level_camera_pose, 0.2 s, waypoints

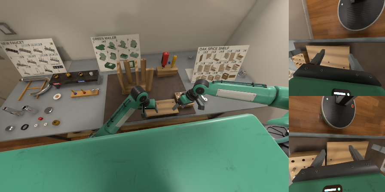R 237 612 284, -32 94 -14, -86 -35 -37, 80. L 41 611 256, 33 94 -5, -93 33 12, 80. Base. Head -9 58. Camera 707, 0 85 52, 100 0 0
R559653321468594486414465463080 L510653314533594495407533512080 B500500500 E500500

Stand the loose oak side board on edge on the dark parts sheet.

R559655321 L510655314
